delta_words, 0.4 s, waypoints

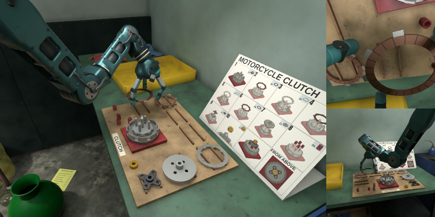R -56 423 729, 0 100 1, -97 0 26, 113, tips 0 -40 152, 68 39 152, -66 38 153. Base. Camera 546, 1 56 83, 100 -1 0

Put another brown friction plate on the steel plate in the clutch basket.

R right 17 up 11 near 117 cw 4 close 15t500500500i492496502m508495502 B500500500
